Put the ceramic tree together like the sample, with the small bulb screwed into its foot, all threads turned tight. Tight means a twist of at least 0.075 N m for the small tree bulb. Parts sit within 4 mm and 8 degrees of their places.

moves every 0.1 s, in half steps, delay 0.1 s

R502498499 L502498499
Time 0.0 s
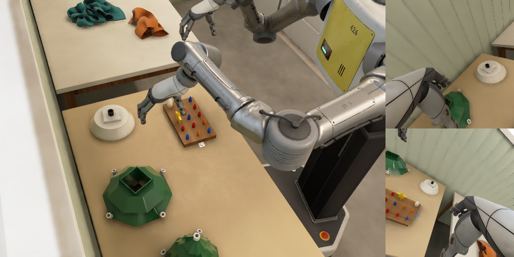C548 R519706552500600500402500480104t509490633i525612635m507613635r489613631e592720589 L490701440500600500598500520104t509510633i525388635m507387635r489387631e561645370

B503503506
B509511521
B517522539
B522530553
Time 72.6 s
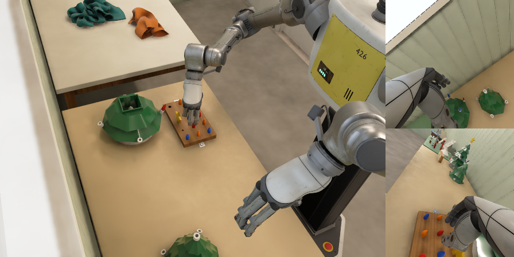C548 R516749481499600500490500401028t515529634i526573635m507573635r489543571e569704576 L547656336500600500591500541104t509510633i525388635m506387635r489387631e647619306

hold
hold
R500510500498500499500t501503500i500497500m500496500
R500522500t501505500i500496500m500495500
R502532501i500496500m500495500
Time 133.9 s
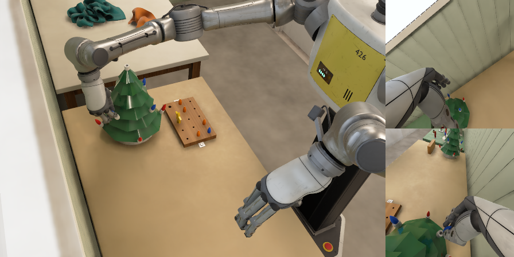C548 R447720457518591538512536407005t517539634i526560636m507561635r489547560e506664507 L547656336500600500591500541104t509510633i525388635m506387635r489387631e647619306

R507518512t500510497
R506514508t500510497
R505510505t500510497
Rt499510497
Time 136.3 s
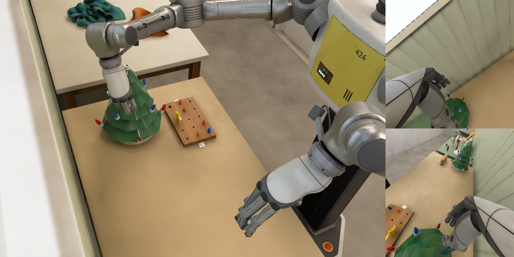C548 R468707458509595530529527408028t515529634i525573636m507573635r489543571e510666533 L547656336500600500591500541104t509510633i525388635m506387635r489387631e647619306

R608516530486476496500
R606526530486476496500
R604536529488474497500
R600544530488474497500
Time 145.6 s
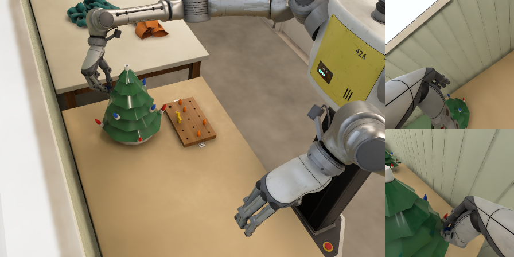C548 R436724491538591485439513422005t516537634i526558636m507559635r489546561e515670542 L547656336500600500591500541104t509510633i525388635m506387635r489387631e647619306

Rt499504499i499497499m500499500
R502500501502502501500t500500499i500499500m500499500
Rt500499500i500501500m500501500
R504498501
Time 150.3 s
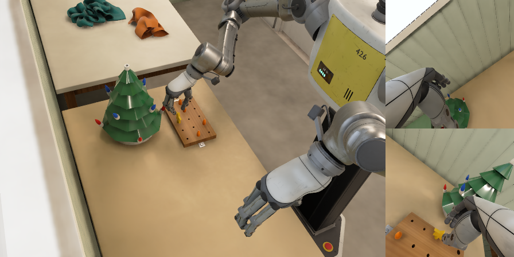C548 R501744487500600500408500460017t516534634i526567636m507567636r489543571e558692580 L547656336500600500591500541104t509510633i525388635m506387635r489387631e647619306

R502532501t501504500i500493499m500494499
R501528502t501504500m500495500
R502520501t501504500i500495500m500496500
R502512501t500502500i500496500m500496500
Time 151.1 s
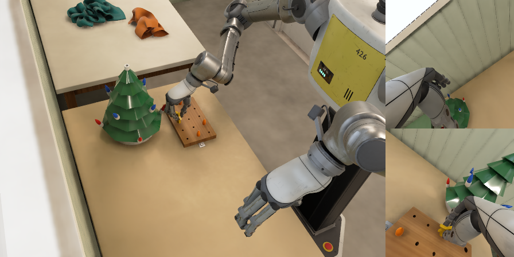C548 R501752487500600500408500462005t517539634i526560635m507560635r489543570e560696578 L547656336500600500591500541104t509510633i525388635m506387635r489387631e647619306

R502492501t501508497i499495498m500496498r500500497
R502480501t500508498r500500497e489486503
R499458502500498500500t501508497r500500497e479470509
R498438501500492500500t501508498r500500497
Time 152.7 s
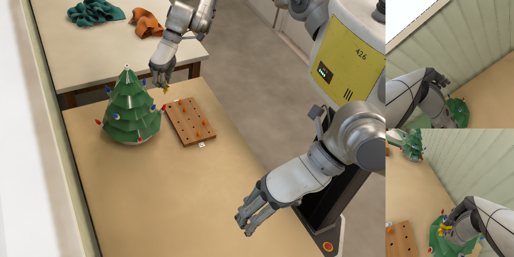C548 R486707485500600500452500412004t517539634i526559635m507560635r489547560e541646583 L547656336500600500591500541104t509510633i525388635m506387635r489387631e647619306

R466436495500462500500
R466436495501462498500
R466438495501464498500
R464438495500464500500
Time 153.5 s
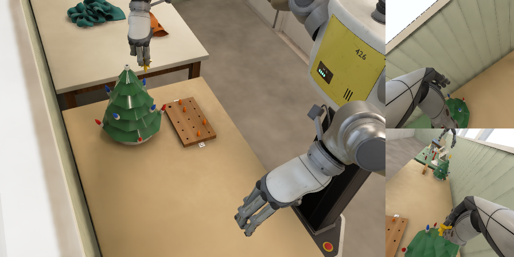C548 R470682483500600500504500400004t517539634i526559635m507560635r489547560e525644568 L547656336500600500591500541104t509510633i525388635m506387635r489387631e647619306

R454454494500464500500t501509497
R453464492502468501500
R462478494502476501500
R476492496502484501500
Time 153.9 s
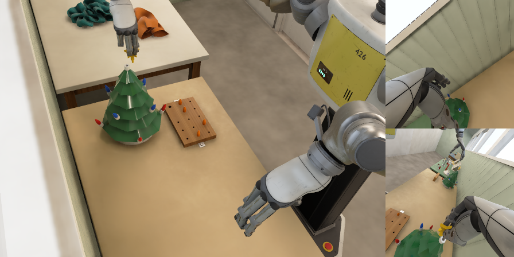C548 R460673481500600499528499404004t517539634i526559635m507560635r489547560e516644554 L547656336500600500591500541104t509510633i525388635m506387635r489387631e647619306

R490500499502492501500
hold
Rt500508498
R504498501499500502500
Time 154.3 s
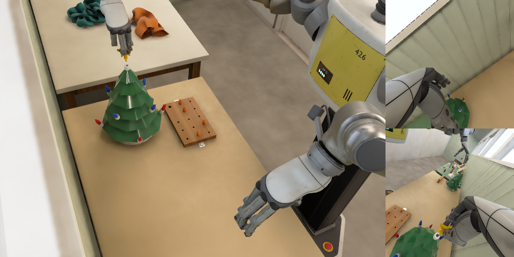C548 R458673481500600500533500406004t517539634i526559635m507560635r489547560e515644552 L547656336500600500591500541104t509510633i525388635m506387635r489387631e647619306

R502498501
hold
hold
hold
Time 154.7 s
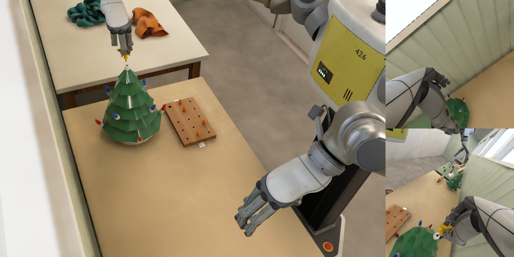C548 R458673481500600500533500406004t517539634i526559635m507560635r489547560e515644552 L547656336500600500591500541104t509510633i525388635m506387635r489387631e647619306

hold
R504498499
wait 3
R504504501
R504510501500502500500
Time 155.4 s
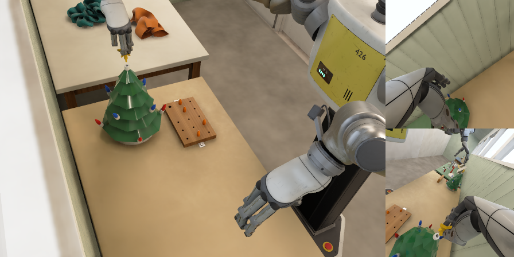C548 R458673480500600500533500406004t517539634i526559635m507560635r489547560e515645552 L547656336500600500591500541104t509510633i525388635m506387635r489387631e647619306

R504516501502502501500t501508497m499497499
R504518501502502501500
R504520499
R504518499
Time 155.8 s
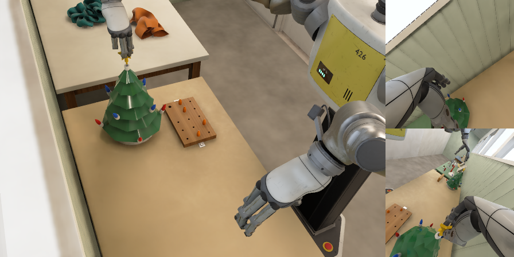C548 R458677480500600501532501405004t517539634i526559635m506560635r489547560e515646553 L547656336500600500591500541104t509510633i525388635m506387635r489387631e647619306

R504514501
R502508501
R502504501t500508498
Rt500508498
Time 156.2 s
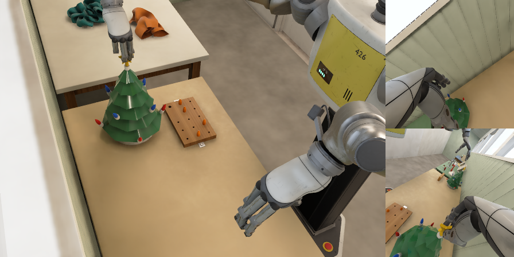C548 R458680480500600501532501405004t517539634i526559635m506560635r489547560e515648553 L547656336500600500591500541104t509510633i525388635m506387635r489387631e647619306

Rt500508498
Rt500508498i499496499
Rt500506498i499497499m500498499
R504498501500502500500t500502500i500499500m500499500
R504498501500504500500t500499500i500500499m500501500
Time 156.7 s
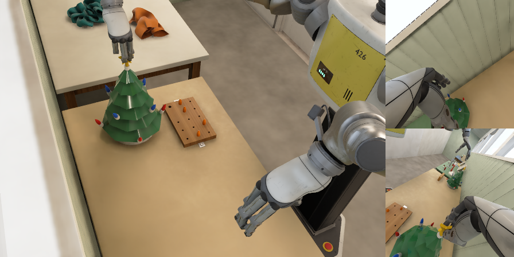C548 R458680480500600501532501405005t517539634i526559635m506560635r489547560e515648553 L547656336500600500591500541104t509510633i525388635m506387635r489387631e647619306

Ri500501500
Rt500499500i500501500m500501500
Ri500502500m500501500
R502498501t500497500i500503500m500503500
R502492501t499494500i500508500m500508500r500499503
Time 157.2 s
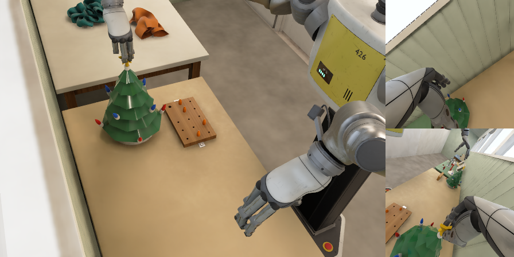C548 R458680480500600501530501405009t516537635i526562635m506562635r489547560e516648553 L547656336500600500591500541104t509510633i525388635m506387635r489387631e647619306

R501484502t499491499i500511500m500511500r500497506e497488495
R503468505t498489499i500512500m500512500r500497508
R505454512t498490500i500511500m500511500r500498507
R506450533t499494500r500499505
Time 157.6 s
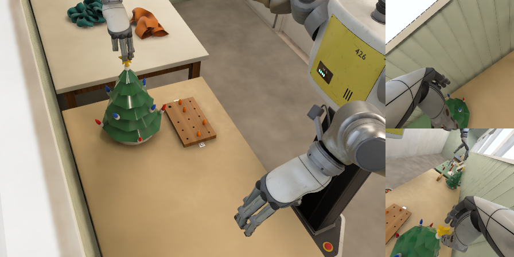C548 R458674481500600501530501405034t514525634i526575635m506575635r489544568e516644554 L547656336500600500591500541104t509510633i525388635m506387635r489387631e647619306

R507456553r500500503
R509474577r500500502
R511494594
R513508601
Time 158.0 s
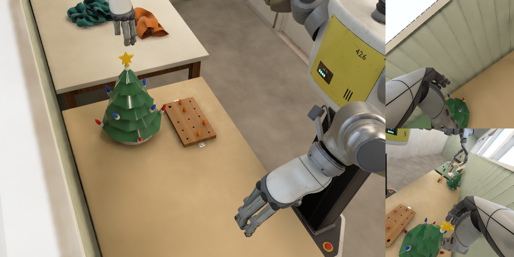C548 R460669496499600501530501405040t514523634i526579635m506579635r489543571e521641562 L547656336500600500591500541104t509510633i525388635m506387635r489387631e647619306

R512516598
R511518585m501500500
R509516570e522490526
R506508547
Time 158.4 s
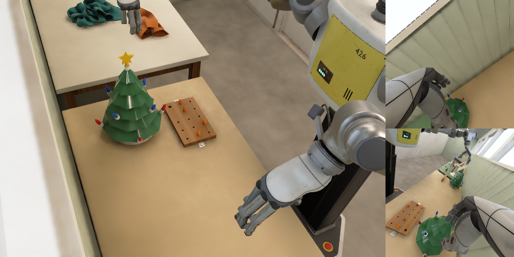C548 R461672514500600501530501405040t514523634i526579635m507579635r489543571e528639571 L547656336500600500591500541104t509510633i525388635m506387635r489387631e647619306

R506502526
R505500512
hold
hold
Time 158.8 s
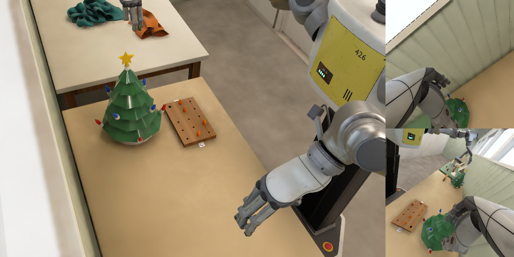C548 R462673518500600501530501405040t514523634i526579635m507579635r489543571e529638573 L547656336500600500591500541104t509510633i525388635m506387635r489387631e647619306

hold
hold
hold
hold
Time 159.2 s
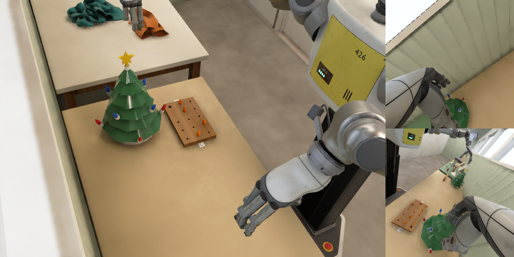C548 R462673518500600501530501405040t514523634i526579635m507579635r489543571e529638572 L547656336500600500591500541104t509510633i525388635m506387635r489387631e647619306

hold
hold
hold
hold
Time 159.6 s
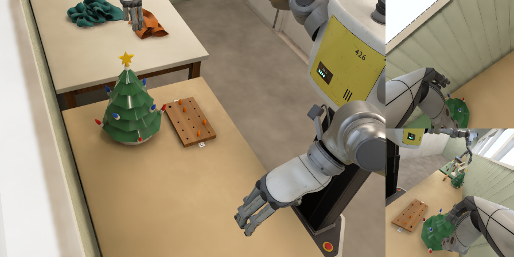C548 R462673518500600501530501405040t514523634i526579635m507579635r489543571e529638572 L547656336500600500591500541104t509510633i525388635m506387635r489387631e647619306

done
